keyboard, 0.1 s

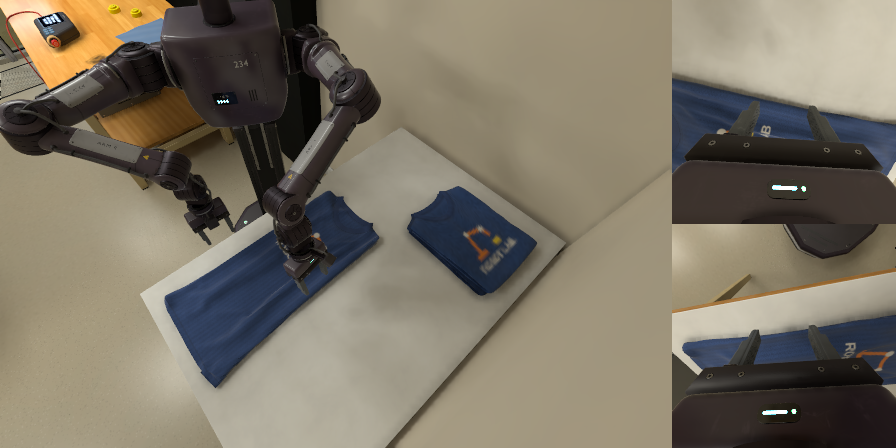R -365 856 507, 10 99 -10, 81 -2 59, 70. L -57 822 339, 18 96 -20, -63 -4 -77, 69. Base. Camera 942, 0 84 54, 100 0 0

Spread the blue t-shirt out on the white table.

R> d3 L> a1 f1 s1
